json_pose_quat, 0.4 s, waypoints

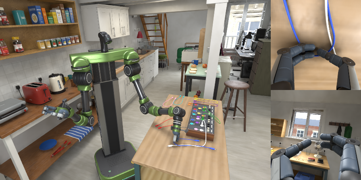R 501 -467 450, 69 -52 51, -68 -70 22, 21, tips 0 -19 129, 12 18 131, -12 18 131. L 594 326 1, 3 -3 -100, 65 -76 4, 4, tips 0 11 129, 12 -10 131, -12 -10 130. Base. Camera 1390 -337 877, -84 37 -39, 42 91 -5
{"right": {"position": [0.501, -0.467, 0.450], "rotation": [0.378, 0.488, -0.095, 0.781], "gripper": 0.021, "thumb": [0.000, -0.019, 0.129], "index": [0.012, 0.018, 0.131], "middle": [-0.012, 0.018, 0.131]}, "left": {"position": [0.594, 0.326, 0.001], "rotation": [0.019, 0.938, 0.347, 0.009], "gripper": 0.004, "thumb": [0.000, 0.011, 0.129], "index": [0.012, -0.010, 0.131], "middle": [-0.012, -0.010, 0.130]}, "base": [0.000, 0.000, 0.000]}

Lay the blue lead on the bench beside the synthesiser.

{"right": {"thumb": [0.000, -0.020, 0.129]}, "left": {"position": [0.565, 0.300, 0.001], "rotation": [0.020, 0.938, 0.347, 0.008], "middle": [-0.012, -0.010, 0.131]}}
